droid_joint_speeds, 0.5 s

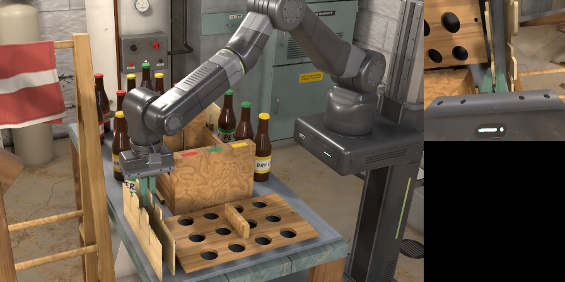R joints -17 66 47 0 67 -72, 736 137 96, 0 0 -100, 100 -2 0, 4. Torso joints 528. Base. Camera 1050 1099 741, -39 -81 -44, -90 43 3

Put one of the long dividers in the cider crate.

[0.00, -0.08, 0.00, 0.00, 0.09, 0.00, 1.00, 0.000, 0.000, 0.000, 0.000]
